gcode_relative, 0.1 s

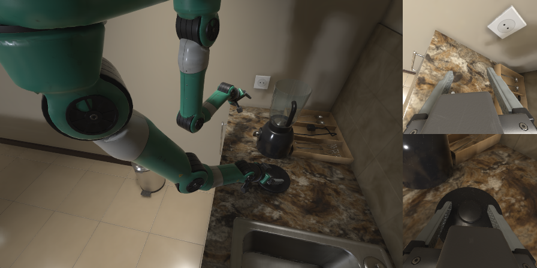R 336 211 232, 49 62 -61, 78 -63 0, 72. L 109 557 342, 23 75 -62, 71 31 64, 67. Base. Camera 238 -360 922, -28 68 -68, 93 37 -1

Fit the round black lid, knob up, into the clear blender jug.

G4 P0
